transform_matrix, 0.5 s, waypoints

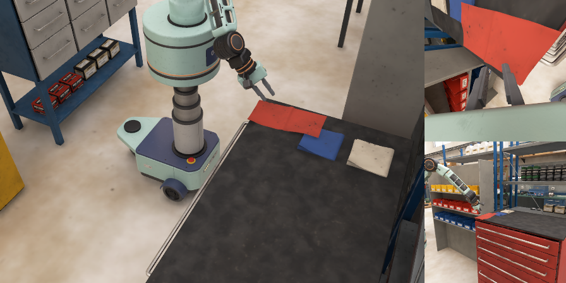R 563 -407 1068, 63 10 -77, -66 -47 -59, 22. Camera 917 -1555 2025, -32 64 -70, 90 44 -1
matrix: 0.419 -0.657 0.627 0.563 -0.878 -0.468 0.097 -0.407 0.230 -0.592 -0.773 1.068; gripper: 0.022

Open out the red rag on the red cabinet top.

matrix: 0.832 -0.281 0.479 0.659 -0.361 -0.929 0.081 -0.377 0.422 -0.240 -0.874 1.058; gripper: 0.025
